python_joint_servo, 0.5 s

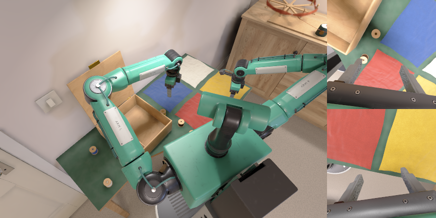R joints 6 118 -17 135 104 -64 -7, 351 -426 130, -1 0 -100, 68 -73 -1, 82. L joints 115 7 -99 95 -66 83 -53, 493 -88 231, 1 0 -100, 68 -73 0, 82. Torso joints 535. Base. Camera -95 275 1019, 51 -27 -82, -49 -87 -2
right.servo_j([0.110, 2.060, -0.301, 2.361, 1.820, -1.120, -0.119])
right.gripper.move(0.082)
left.servo_j([2.001, 0.120, -1.725, 1.654, -1.159, 1.446, -0.918])
left.gripper.move(0.082)
torso.move(0.535)
base.move(0.000, 0.000, 0.000)

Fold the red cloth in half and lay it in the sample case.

right.servo_j([-0.089, 1.982, -0.078, 2.351, 1.761, -1.168, -0.350])
right.gripper.move(0.069)
left.servo_j([2.007, 0.057, -1.782, 1.743, -1.170, 1.333, -0.464])
left.gripper.move(0.068)
